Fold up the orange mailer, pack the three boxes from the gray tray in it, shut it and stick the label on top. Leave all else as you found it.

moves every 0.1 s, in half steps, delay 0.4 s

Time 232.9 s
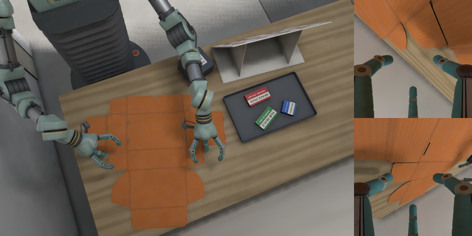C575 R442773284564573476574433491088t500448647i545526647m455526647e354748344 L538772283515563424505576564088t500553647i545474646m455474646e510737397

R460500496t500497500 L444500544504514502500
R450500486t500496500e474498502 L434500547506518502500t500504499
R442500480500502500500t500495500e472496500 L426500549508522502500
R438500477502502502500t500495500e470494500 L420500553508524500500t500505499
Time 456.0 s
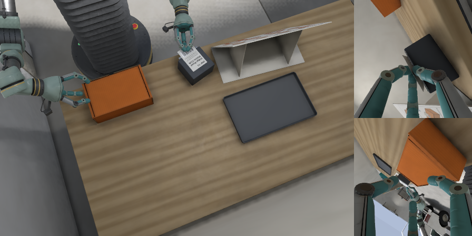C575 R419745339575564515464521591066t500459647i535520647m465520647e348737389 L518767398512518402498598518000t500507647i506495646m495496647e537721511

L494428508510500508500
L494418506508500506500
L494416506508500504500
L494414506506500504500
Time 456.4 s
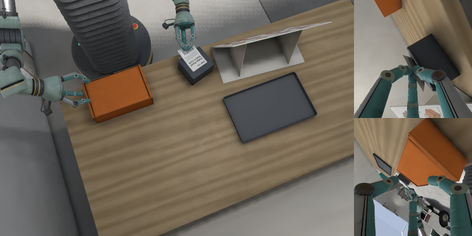C575 R420745339575564515464521591066t500459647i535520647m465520647e348737389 L518762398509528405490596528000t500507647i506495646m494496647e540714512

L494428506506500504500
L496452504
hold
hold
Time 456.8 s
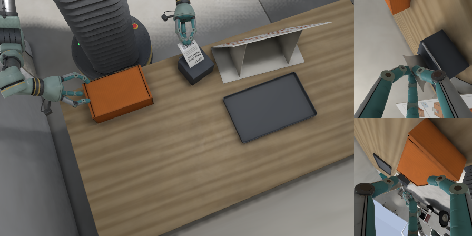C575 R419745339575564515464521591066t500459647i535520647m465520647e348737389 L517751399509533406488594532000t500507647i506495646m494496647e542705514

hold
hold
hold
hold
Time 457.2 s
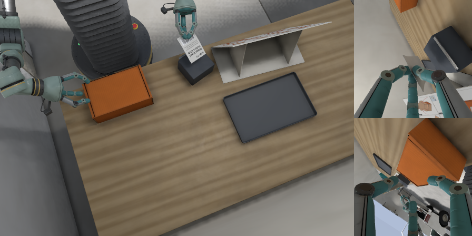C575 R419745339575564515464521591066t500459647i535520647m465520647e348737389 L517744400508535407486593534000t500507647i506495646m494496647e542702515

L462498482498504500500
L426498461498508500500e499534436
L396500445498512500500e493548406
L387500439500512498500e489550394
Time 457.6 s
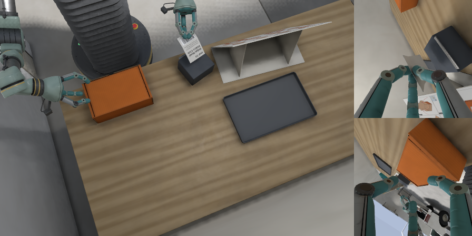C575 R420745339575564515464521591066t500459647i535520647m465520647e348737389 L517744400508535407486593534000t500507647i506495646m494496647e542702515

L385500439500512498500e481554390
L385498439498512498500t500487493m511510492e475554390
L385498441498512498500e467552388
L385498441498512498500e461548388
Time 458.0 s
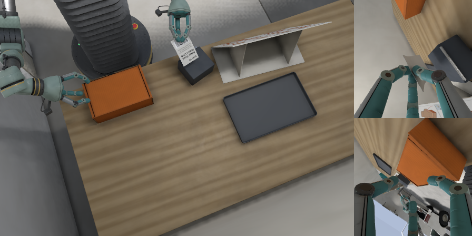C575 R420745339575564515464521591066t500459647i535520647m465520647e348737389 L506744393504534406487593533000t500507647i506495646m494496647e542708503

L385500441498512500500e455544388
L387498439498512500500
L387498439498512500500
L387498439500512498500
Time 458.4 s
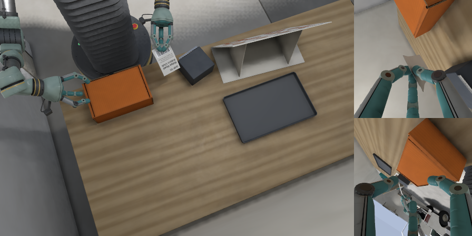C575 R419745339575564515464521591066t500459647i535520647m465520647e348737389 L488744383498533406491594533000t500507647i506495646m494496647e537717486

L387498439500512498500e433528397
L387498439498512498500e429522399
L385498441498512500500e427516405
L390502445498512500500e427514415
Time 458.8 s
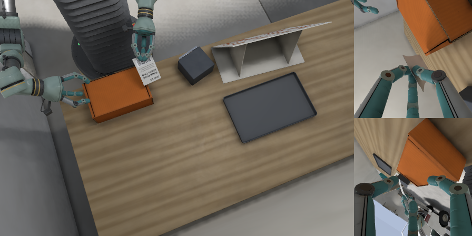C575 R419745339575564515464521591066t500459647i535520647m465520647e348737389 L469745373492532406493594533000t500507647i506495646m494496647e529724468

L420516463502508500500i487510491m510510493
R508498504 L456532484
R546500504 L484546500504502502500
R590502507 L496550506506502504500
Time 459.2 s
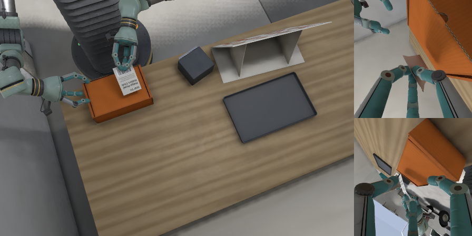C575 R419745339575564515464521591066t500459647i535520647m465520647e348737389 L449745361485532406496594533000t500507647i506495646m494496647e517727453

R626504507 L500542506516500506500
R640506507 L502528504526500510500e504478486
R644506507500502500500 L500518504532500512500e506462476
R636508507 L500514502536500514500e508454472
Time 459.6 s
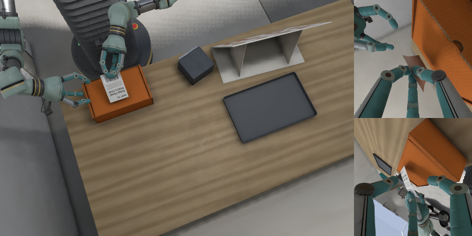C575 R422746339575564515464521591066t500459647i535520647m465520647e352737388 L443751359483533407496594534000t500507647i506495646m494496647e512731451

R596516507 L500514504536500514500e506452472
R552526506498502500500 L500512502536500512500e504456474
R518534504 L498506502526500508500e502464480
R502538504
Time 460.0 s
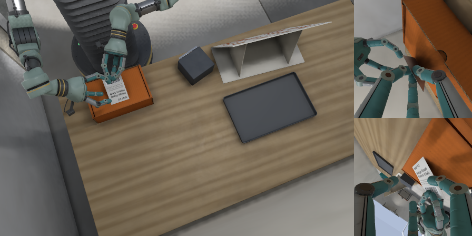C575 R445747340575564515464521591066t500459647i535520647m465520647e370734389 L443756359481545413491588547000t500507647i506495646m494496647e513727448

R498530502
R498520502 Li487511490m509510493
R500512502
R498510504
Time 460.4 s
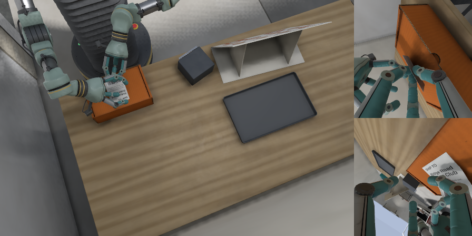C575 R455752340575564515464521591066t500459647i535520647m465520647e375734390 L443759359478558422486578561000t500507647i506495646m494496647e514721445

R498508504
R498508504
hold
hold
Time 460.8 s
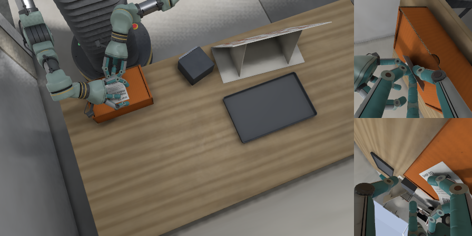C575 R455756340575564514465521591066t500459647i535520647m465520647e375735391 L443759359477559422486577562000t500507647i506496646m494496647e514721445

hold
Ri504501500
Ri505501500
hold
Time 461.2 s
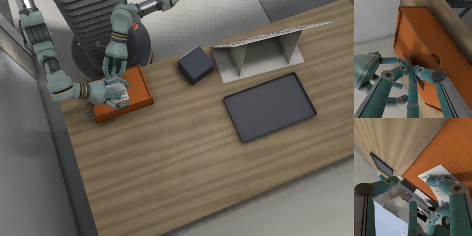C575 R454757340575564514465521591063t500459647i532519646m465520647e375735391 L443759359477559422486577562000t500507647i506496646m494496647e514721445

Ri506502501 L500496500502500502500t500493496i494506495m505505497
R500504504i506502501 L500494498504500502500t500499500i499500500m501500500
Ri507502501 L500492496508500504500t500502500i501499500m499499500
R500508502 L500492496510500504500t500503500i502499500m497499500
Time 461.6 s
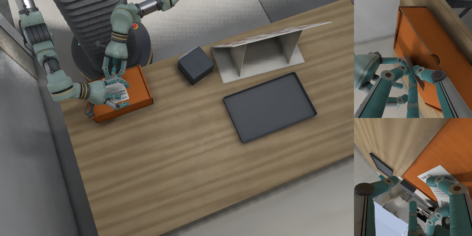C575 R454757340575564514465521591064t500459647i532520646m465520647e375735391 L443759359477559422486577562000t500507647i506496646m494496647e514721445

Ri508502501 L500492494510500504500t500504499i503499499m497498499
R500510504 L500490494510500504500t500508500i507497500m493496500
R500512504i509502501 L500490494510500504500t500515499i512494500m488493500
Ri510502502 L500490494510500504500t500515499
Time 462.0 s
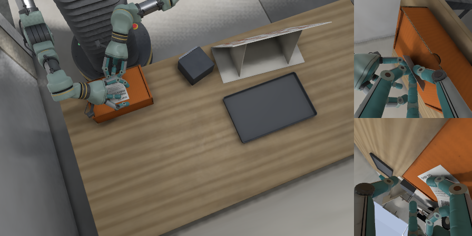C575 R454757340575565514465521591064t500459647i532520646m465520647e376735391 L443759359476561424484574565002t500509647i507494647m492495647e514719444

R500514504i511502502 L500494494516500506500t500512499
L500496498528500510500t500506499m497499500
R500512506i513502502 L500498498540500514500
Ri515502502 L500500498548502516500t500501500
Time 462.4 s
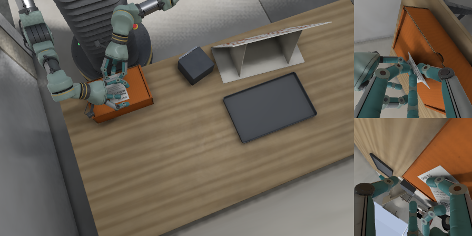C575 R454757340575565514465521591063t500459647i531520646m465520647e376735391 L443758357475565428482570569026t500523647i517490646m483490647e514716442

Ri516502502 L500500500548502518500t500499500
L500498500544500518500
Ri517502501 L500496502542500516500t500498501
Ri518502501 L500496502540500514500t500499501
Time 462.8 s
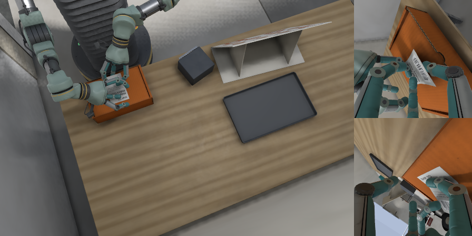C575 R454757340575565514465521591063t500459647i530520646m465520647e376735391 L443758357471575441479555580033t500528646i520488646m480489647e513708438

Ri519502501 L498496504532500512500t500499501
L498498506520500508500t500498500
Ri519503501 L496498508t500498500
Ri520503501 L496500510
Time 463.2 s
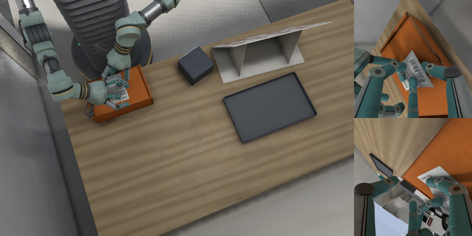C575 R454757340575565514465521591063t500459647i531520646m465520647e376735391 L443759357463584460474532591031t500525646i520488646m480489647e510702434

Ri521503501 L496498512
L496500512
Ri522504501 L496498512
L496500512
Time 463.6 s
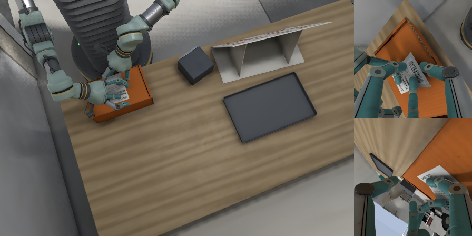C575 R454757340575565514465521591063t500459647i532519646m465520647e376735391 L443759358460585467473523594030t500523647i520488646m480489647e509701433

Ri523504501 L496498518498500498500
L496494524492500496500
L496490530488500494500
Ri524505501 L494488534484500494500
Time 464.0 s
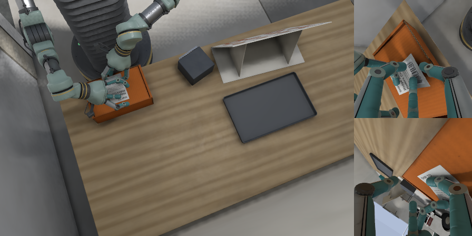C575 R454757340575565514465521591064t500459647i532519646m465520647e376735391 L442759360460586467473523594030t500523647i520488646m480489647e510701433

L510480538484500494500e534490528
Ri525505501 L540468544484500496500e554478546
L572458547484500496500e567476565
Ri526505501 L594458545486500496500
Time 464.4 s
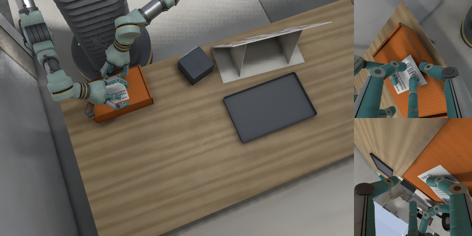C575 R454757340575564514465521591064t500459647i533519646m465520647e376735391 L441758365463584462474530592030t500523647i520488646m480489647e513701436

L604462541486500496500
Ri526506500 L608466537488500494500
L610468535488500494500
Ri526506500 L610468535486500494500
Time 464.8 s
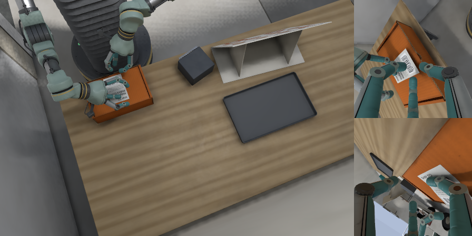C575 R454757340575564514465521591064t500459647i533519646m465520647e376735391 L450752371465582455475538589030t500523647i520488646m480489647e523697445

L608468537486500494500
Ri526507500 L608468537486500496500
Ri527507500 L590474531490500496500
L556484518
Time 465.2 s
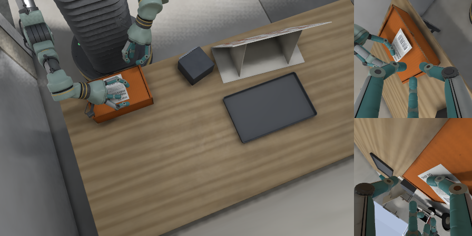C575 R455757340575564514465521591064t500459647i534519646m465520647e376735391 L468747377467579449476545586030t500523647i520488646m480489647e533695460

L524492508
hold
Ri526508500
hold
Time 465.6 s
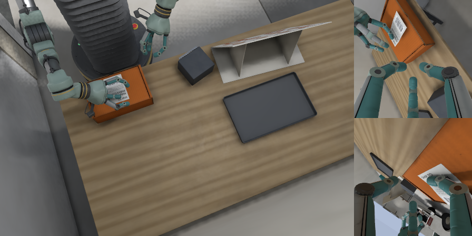C575 R455757340575564514465521591065t500459647i535519646m465520647e376735391 L484743382469577444477552583030t500523647i520488646m480489647e539693474

Ri527508500
hold
L498500498
L498500496
hold
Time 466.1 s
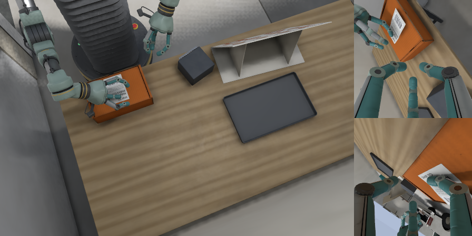C575 R455757340575564514465521591065t500459647i535520646m465520647e376735391 L485742383469577444477552583030t500523647i520488646m480489647e540693475

hold
Ri527509500
hold
Ri528509500
R496516502t500504500i511503502m504498500
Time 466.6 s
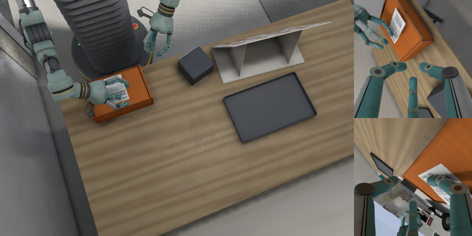C575 R455757340575564514465521591065t500459647i535520646m465520647e376735391 L485743382469577444477552583030t500523647i520488646m480489647e540693475

R496504502t500505500i500499501
R496488504t500505500i497498500m504498500
R500470504t500505500i497497500m504497500
R498458508498500502500t500505500i496497500m504497500
R486466524496504530500t500501500i499499500m501499500
R472486546491506562500t500507498i491495497m509495497e508474486
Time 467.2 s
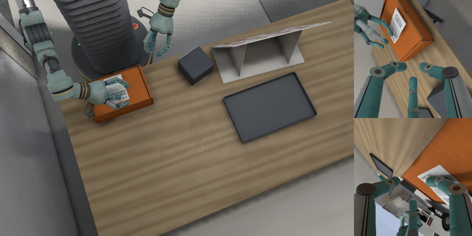C575 R454757340575565514464521591057t500464647i532519647m468518647e376735391 L485743382469577444477551583030t500523647i520488646m480489647e540693475

R465502560489510586500t500501500i498499500m502500500
R463512566487512598500t500505499i494497499m506497499
R463516566487512602500t500498501i502502501m497502501
R463518560485512598500
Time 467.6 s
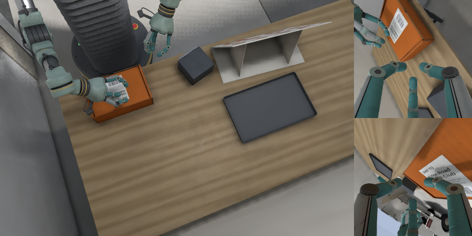C575 R453753343566574512463518591048t500468646i528516646m472516646e375733390 L485743382469577444477551583030t500523647i520488646m480489647e540693475

R470526542489510572500i503502501
R478534522494506542500e522470494
R488540508
R494542504
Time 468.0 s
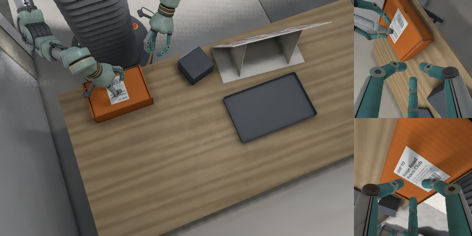C575 R446757354518598503463504593044t500470646i526515646m474515646e380725386 L485743382469577444477551583030t500523647i520488646m480489647e540693475

R496530502
hold
hold
Rt500498501
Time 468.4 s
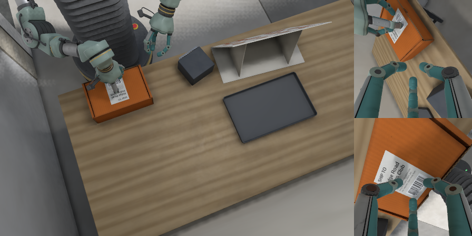C575 R444763356500600500465500594047t500469647i527516647m472516646e382722386 L485743382469577444477551583030t500523647i520488646m480489647e540693475

R498496504502500500500
R496482504
R496468504t500497501
R498458502500506500500t500499500
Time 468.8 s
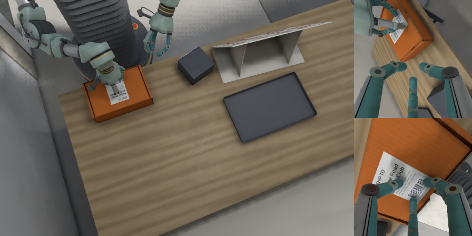C575 R444764355500600499465501594046t500470646i527516646m472516646e382723386 L485743382469577444477552583030t500523647i520488646m480489647e540693475

R502464490500538500500
R508476474500576500500t500501500
R512486460500604498500
R514490454500618498500
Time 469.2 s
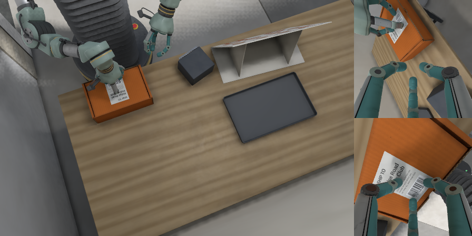C575 R444761356500600500466500594048t500467647i527516647m472516646e382720385 L485743382469577444477551583030t500523647i520488646m480489647e540693475

R514492454500622498500
R512496456500618500500
R508508470500584500500
R502524486500548500500
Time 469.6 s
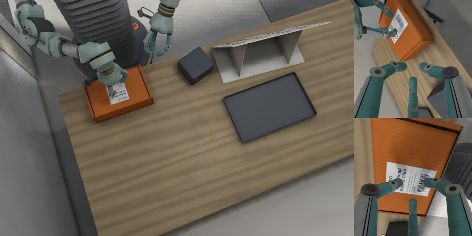C575 R446758350500600500514500599047t500468647i527516647m472516646e385714384 L485743382469577444477552583030t500523647i520488646m480489647e540693475

R498538498
R496542502
R496530502
hold
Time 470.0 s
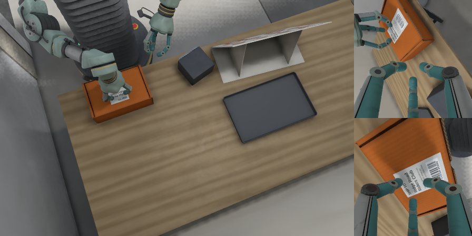C575 R448759344500600500562500579047t500468647i527516647m472516646e391709385 L485743382469577444477551583030t500523647i520488646m480489647e540693475

R496512504
R496510504
R496498504m499499501
R496484504
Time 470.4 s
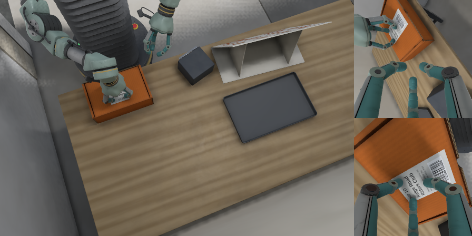C575 R448763344500600499564500577047t500469646i527516647m473516646e391711386 L485743382469577444477552583030t500523647i520488646m480489647e540693475

R496470504
R494454504t500499500m499499501
R486430502
R472414500m501500500
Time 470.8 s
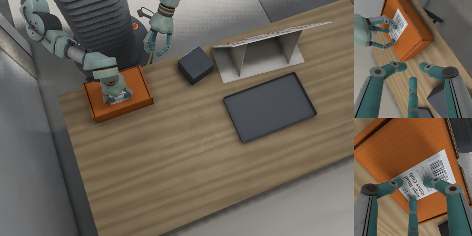C575 R448763344500600500564500577047t500469647i527516647m473516646e391711386 L485743382469577444477551583030t500523647i520488646m480489647e540693475

R444420490
R418434481t500501500
R396450475500500500500
R388456473
